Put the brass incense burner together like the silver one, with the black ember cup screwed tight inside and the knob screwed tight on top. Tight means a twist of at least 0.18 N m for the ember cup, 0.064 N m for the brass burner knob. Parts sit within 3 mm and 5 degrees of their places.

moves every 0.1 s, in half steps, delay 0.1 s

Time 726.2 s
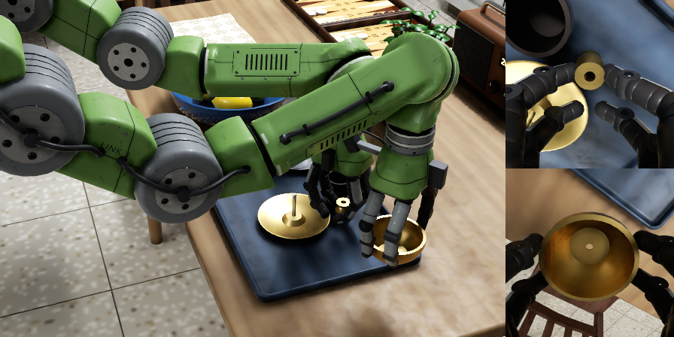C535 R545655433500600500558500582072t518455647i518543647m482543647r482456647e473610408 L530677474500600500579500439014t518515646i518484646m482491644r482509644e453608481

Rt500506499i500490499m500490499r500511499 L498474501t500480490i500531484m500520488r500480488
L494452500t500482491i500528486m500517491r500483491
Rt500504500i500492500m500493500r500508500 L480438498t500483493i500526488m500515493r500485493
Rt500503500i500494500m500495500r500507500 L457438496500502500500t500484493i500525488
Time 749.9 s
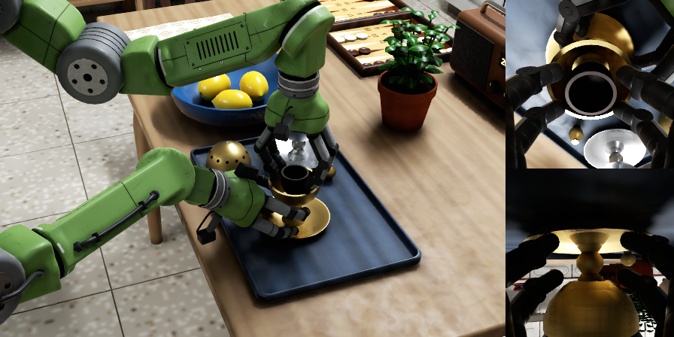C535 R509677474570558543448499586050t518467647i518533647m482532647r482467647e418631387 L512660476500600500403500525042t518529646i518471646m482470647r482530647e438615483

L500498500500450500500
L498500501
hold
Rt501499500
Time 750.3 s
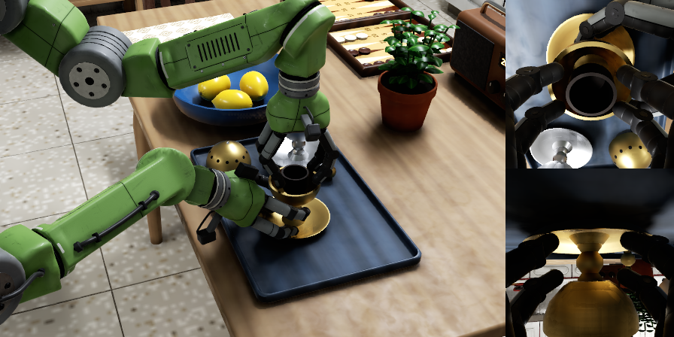C535 R509677474570558543448499585050t518467647i518533647m482532647r482467647e418631386 L513660476500600500402500481042t518529646i518471646m482470647r482530647e439616483

hold
Lt500498500i500502500m500503500r500497500
Ri500506501 Lt500492500i500508500m500508500r500491500
Rt501499500 Lt500498500i500504499m500504499r500496499
L499500502500502500500t500490498i500515496m500515496r500485496
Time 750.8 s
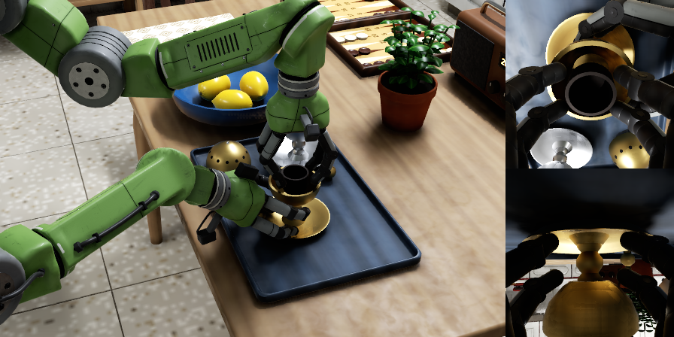C535 R509677474570558543448499585050t518467647i518533647m482532647r482467647e418631386 L512660476500600500402500482034t518525646i518475646m482474647r482525647e438617483

L499500502500504500500t500498500i500503500m500503500r500497500
L500500500500504500500t500497501i500502501m500503501r500502501
L498498499500508500500t500495499i500507499m500506499r500491498
Re500502500 L498500499500522500500t500485495i500521492m500521492r500477491e496492501
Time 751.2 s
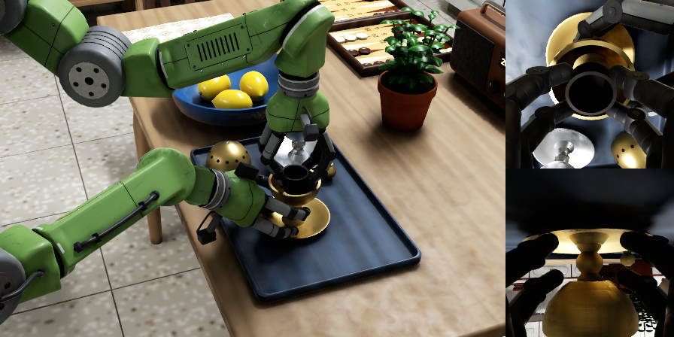C535 R509677474570558543448499585050t518467646i518533646m482532647r482467647e418631387 L512660476500600500401500484028t518522647i518479646m482479646r482523647e439616483

L499500502500542500500t500480491i500529486m500529486r500468485
L499500502500574500500t500484493i500524489m500524489r500475489
L500500500500602500500t500487494i500520491m500521491r500479491
L500498500500614500500t500489496i500518493m500518493r500481493
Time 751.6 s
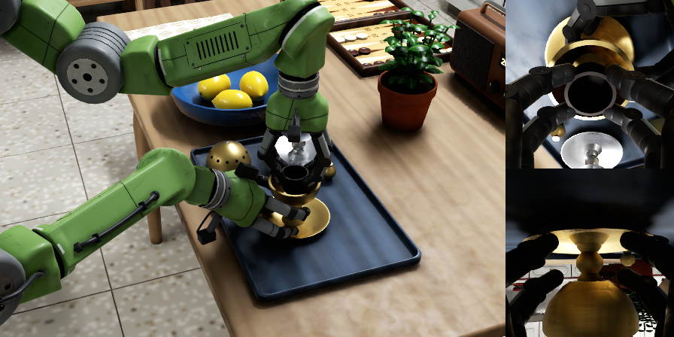C535 R509677474570558543448499585050t518467646i518533646m482532647r482467647e418631386 L512660476500600500403500523022t519519645i518482645m482482645r482519645e438615483

Ri500505501 L499498502500618500500t499490496i500517493m500517493r500482493
L499498502500618500500
L499498502500618500500m500516493
L499498502500618500500
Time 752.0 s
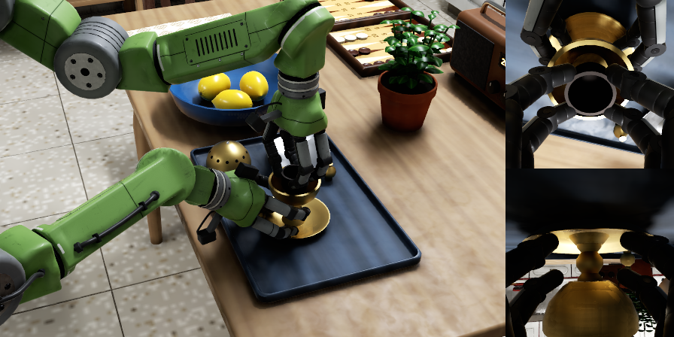C535 R509677474570558543448499585050t518467646i518533646m482532647r482467647e418631386 L512660476500600500442500581022t519520645i518481645m482482645r482519645e438613483

L499498502500618500500
L499500502500618500500
Ri500505502 L500498500500618500500
L499498502500618500500i500518493m500518493
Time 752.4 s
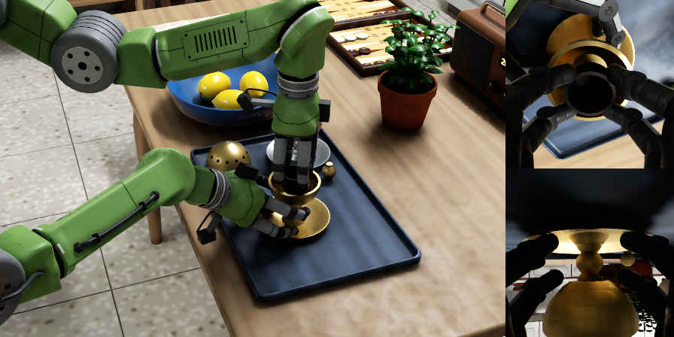C535 R509677474570558543448499585050t518467646i518533646m482532647r482467647e418631386 L512660476500600500531500595022t519519645i518481645m482482645r482519645e437610483

L499498502500618500500
Re502500501 L501500502500618500500e498478499
L502500501500618500500
L500498500500618500500
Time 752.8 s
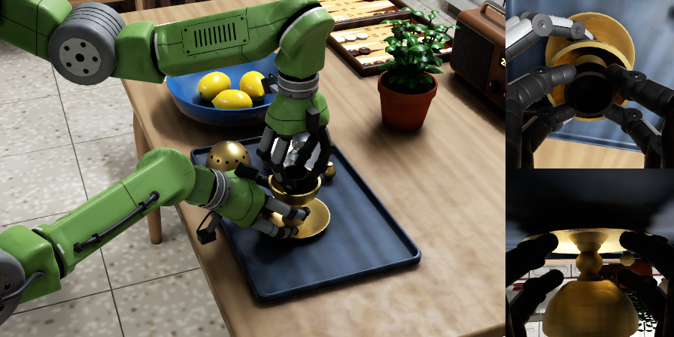C535 R509677474569558543448499585050t519467646i518533647m482532647r482467647e418631386 L512660476500600500591500541022t519519645i518481645m482482645r482519645e437607483

Rt500499501i500506501 L500498500500618500500
L502500501500618500500
L502500501501618498500
L500498500501618498500
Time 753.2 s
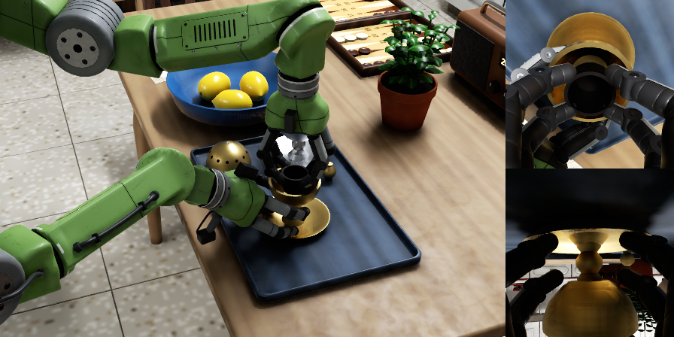C535 R509677474570558543448499585050t518467647i518533647m482532647r482467647e418631386 L512660476500600500592500460022t519519645i518481645m482481645r482519645e436604483

L500498500500618500500
Ri500506500 L502500501500618500500
L502500501500618500500
Rt501500500 L500500500500618500500
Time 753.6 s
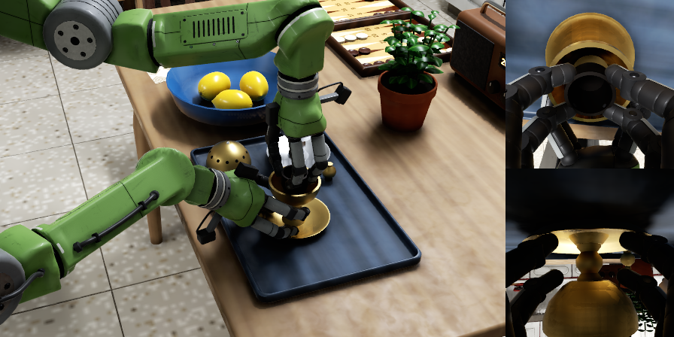C535 R509677474570558543448499586050t518467647i518533647m482532647r482467647e418631386 L512660476500600500532500405022t519519645i518481645m482482645r482519645e436601483

L500500500500618500500
L500500500500618500500
Rt501499500 L500500500500610500500
L500500500500572500500i501519492m501518492r501482493
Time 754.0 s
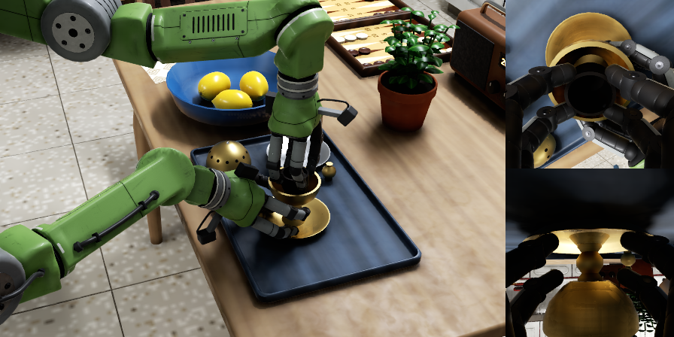C535 R509677474570558543448500586050t518467647i518533646m482532647r482467647e418631387 L512660476500600500452500412022t519519645i518481645m482482645r482519645e436598483

L500498500500530500500
Rt501499500
hold
Lt500492497i501515495m501514495r501486495
Ri500505501 Lt500497499i500505498m500505498r500495498
L500500500500498500500t500501500i500499500m500499500r500501500
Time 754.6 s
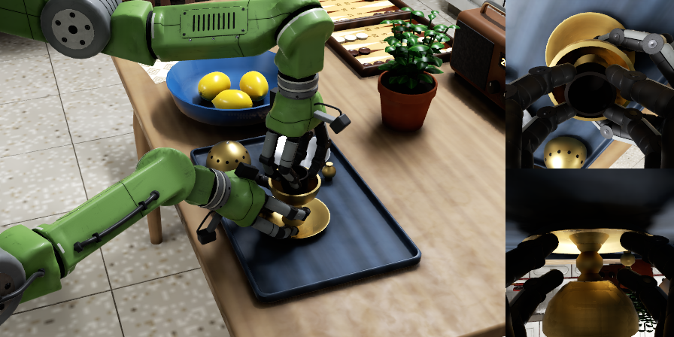C535 R509677474570558543448500585051t518467647i518533646m482532647r482467647e418631387 L512660476500600500434500425022t519520645i518481645m482482645r482520645e436597483

L500500500500496500500t500501500i500499500m500499500r500501500
L500500500500490500500t500502500i500498500m500498500r500501500
L500500500500472500500t500502500i500498500m500498500r500502500
Ri500505502 L500500500500448500500t500506500i500493500m500493500r500506500
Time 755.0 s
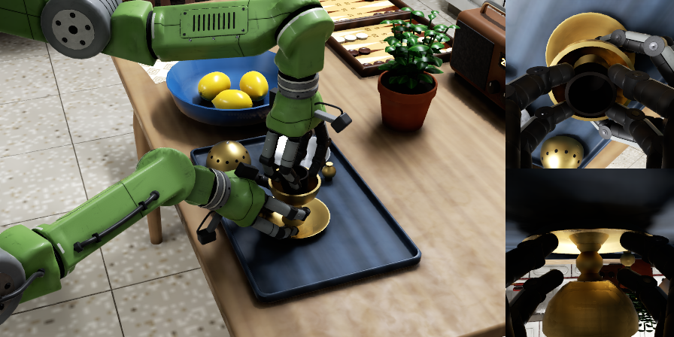C535 R509677474570558543448500585051t518467647i518533646m482532647r482467647e418631387 L512660476500600500438500422027t519522646i518479645m482479645r482522646e436597483

Rt501500500 L500500500500420500500t500506501i500492501m500492501r500507501
L500500500500398500500i500493501m500493501r500508501e500508500
L498500499500386500500r500504501
L498500499500382500500t500501500r500501500
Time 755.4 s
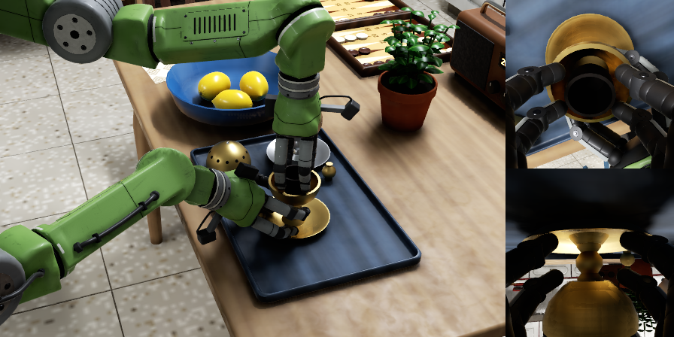C535 R509677474569558543448499585050t518467647i518533647m482532647r482467647e418631386 L512660476500600500492500400041t519528646i518471646m482472646r482530646e436599483

L498500501500382500500
L499500502500382500500
L500500500501384498500
L500498500501384498500
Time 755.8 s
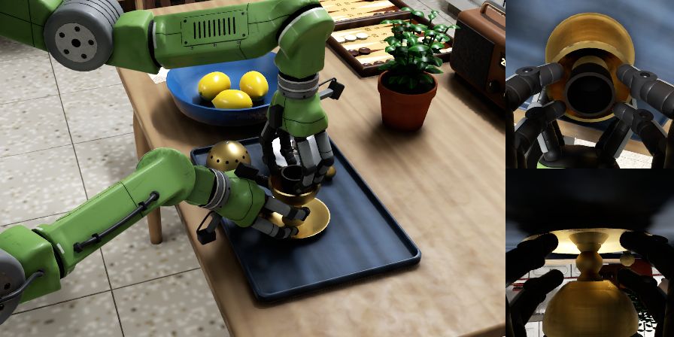C535 R509677474569558543448499585050t519467646i518533647m482532647r482467647e418631386 L512660476500600500569500427042t519529646i518471646m482471646r482530646e436602483

L500500500500384500500
L500500500500382500500
Ri500506501 L499500502500382500500
L499500502500382500500
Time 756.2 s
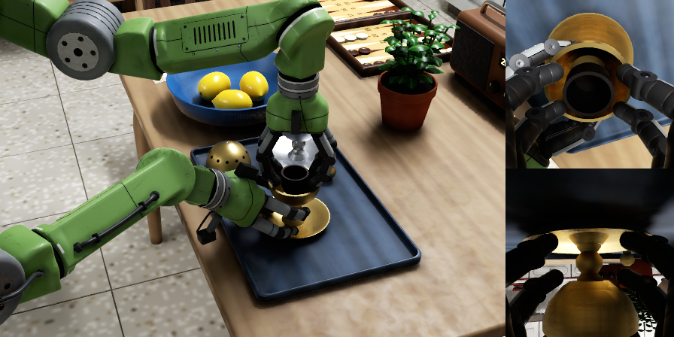C535 R509677474569558543448499585050t519467646i518533647m482532647r482467647e418631386 L512660476500600500600500501042t519529646i518471646m482471646r482530646e436605483

L498500499500384500500
L500498500500384500500
L500500500498384499500
L499500502498382499500
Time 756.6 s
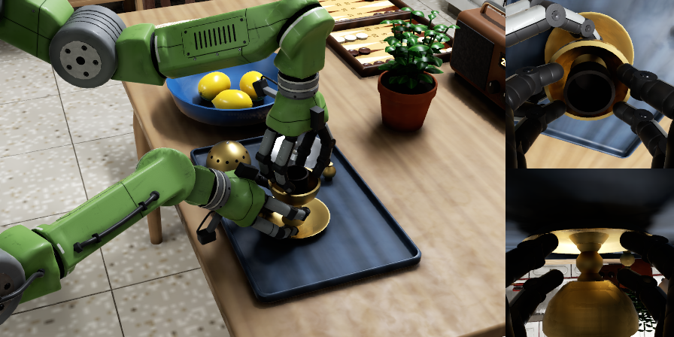C535 R509677474569558543448499585050t519467646i518533647m482532647r482467647e418631386 L512660476500600500567500574042t519529646i518471646m482471646r482530646e437608483

L499500502500382500500
L498500499500382500500e502506499
L500498500500384500500
L498500499500384500500
